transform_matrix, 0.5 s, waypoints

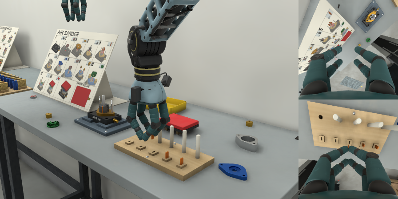R 258 -277 957, 0 0 -100, 16 -99 0, 0, tips 19 -6 130, 19 8 130, -19 6 130, -19 -6 130. L 372 190 1212, 0 0 -100, -76 -65 0, 28, tips 18 22 131, 19 -22 131, -19 -22 131, -19 22 131. Base. Camera -238 -785 1258, 67 68 -29, 71 -70 -1
right matrix: 0.987 0.158 0.005 0.258 0.158 -0.987 0.001 -0.277 0.005 0.000 -1.000 0.957; gripper: 0.000; thumb: 0.019 -0.006 0.130; index: 0.019 0.008 0.130; middle: -0.019 0.006 0.130; ring: -0.019 -0.006 0.130
left matrix: 0.645 -0.764 0.002 0.372 -0.764 -0.645 0.001 0.190 0.001 -0.002 -1.000 1.212; gripper: 0.028; thumb: 0.018 0.022 0.131; index: 0.019 -0.022 0.131; middle: -0.019 -0.022 0.131; ring: -0.019 0.022 0.131
base: 0.000 0.000 0.000

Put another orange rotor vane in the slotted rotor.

right matrix: 0.832 0.554 0.005 0.274 0.554 -0.832 0.004 -0.229 0.007 -0.001 -1.000 1.016; thumb: 0.019 0.003 0.126; index: 0.019 -0.007 0.123; middle: -0.019 -0.008 0.123; ring: -0.019 0.008 0.123
left matrix: 0.645 -0.764 0.003 0.372 -0.764 -0.645 0.001 0.190 0.001 -0.003 -1.000 1.212; thumb: 0.019 0.022 0.130; middle: -0.019 -0.023 0.131; ring: -0.019 0.023 0.131
